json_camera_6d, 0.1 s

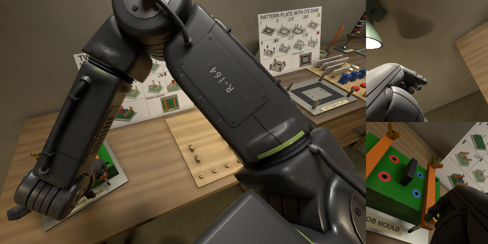R -235 161 446, 0 70 72, -32 -68 66, 27, tips 13 11 104, 12 63 105, 6 37 62, -8 34 55, -18 34 49. L -531 105 164, 0 70 72, 62 56 -55, 81, tips 13 10 103, 18 -89 104, 3 -90 105, -11 -90 102, -24 -88 86. Base. Head -38 46. Camera 536, 0 -70 -72
{"right": {"position": [-0.235, 0.161, 0.446], "rotation": [-0.949, 0.225, -0.220, -0.315, -0.681, 0.661], "gripper": 0.027, "thumb": [0.013, 0.011, 0.104], "index": [0.012, 0.063, 0.105], "middle": [0.006, 0.037, 0.062], "ring": [-0.008, 0.034, 0.055], "little": [-0.018, 0.034, 0.049]}, "left": {"position": [-0.531, 0.105, 0.164], "rotation": [0.784, -0.444, 0.434, 0.621, 0.561, -0.548], "gripper": 0.081, "thumb": [0.013, 0.010, 0.103], "index": [0.018, -0.089, 0.104], "middle": [0.003, -0.090, 0.105], "ring": [-0.011, -0.090, 0.102], "little": [-0.024, -0.088, 0.086]}, "base": [0.000, 0.000, 0.000], "head": [-0.669, 0.797]}

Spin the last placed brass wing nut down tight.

{"right": {"position": [-0.237, 0.142, 0.466], "rotation": [-0.948, 0.226, -0.225, -0.319, -0.680, 0.660], "gripper": 0.027, "thumb": [0.013, 0.011, 0.104], "index": [0.013, 0.064, 0.105], "middle": [0.006, 0.037, 0.062], "ring": [-0.009, 0.034, 0.055], "little": [-0.018, 0.033, 0.049]}, "left": {"position": [-0.532, 0.104, 0.165], "rotation": [0.784, -0.443, 0.434, 0.621, 0.560, -0.549], "gripper": 0.081, "thumb": [0.013, 0.010, 0.103], "index": [0.018, -0.089, 0.104], "middle": [0.003, -0.090, 0.105], "ring": [-0.011, -0.090, 0.102], "little": [-0.024, -0.088, 0.086]}, "base": [0.000, 0.000, 0.000], "head": [-0.668, 0.797]}
